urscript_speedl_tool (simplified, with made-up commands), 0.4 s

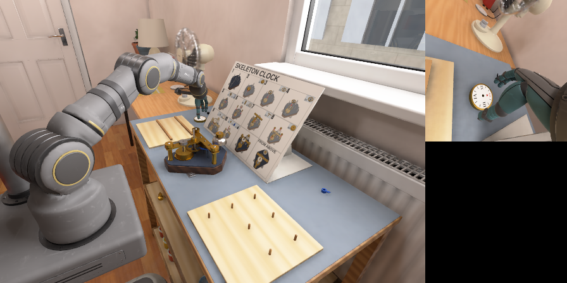R -47 391 941, 1 100 1, 28 -2 96, 68, tips 13 -1 105, 20 80 105, 5 80 105. Base. Camera 428, 0 50 87, 100 -1 0

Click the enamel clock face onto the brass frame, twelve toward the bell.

speedl(in_tool([0.008, 0.002, 0.012, 0.00, 0.00, 0.00]), a=5)
rq_move(40)
set_thumb([0.000, 0.000, 0.000])
set_index([0.000, 0.000, 0.000])
set_middle([0.000, 0.000, 0.000])
set_base([0.000, 0.000, 0.000])
